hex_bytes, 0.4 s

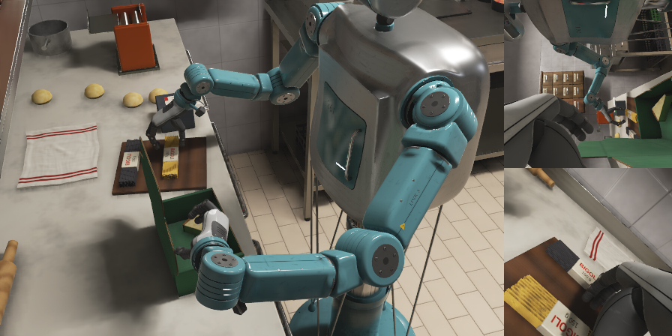R -269 917 1285, 0 100 0, -100 0 -7, 55, tips 15 12 125, 21 81 125, 4 82 125. L -137 722 718, -63 58 51, -39 32 -86, 55, tips 15 -12 124, 21 -82 126, 4 -82 125. Base. Camera 987, -2 62 78, 100 3 0

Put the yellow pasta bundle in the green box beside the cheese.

80A80C9A28038017E36EC8008008008008008008008008008008008008008008006CF800800800800800800800800800800800800
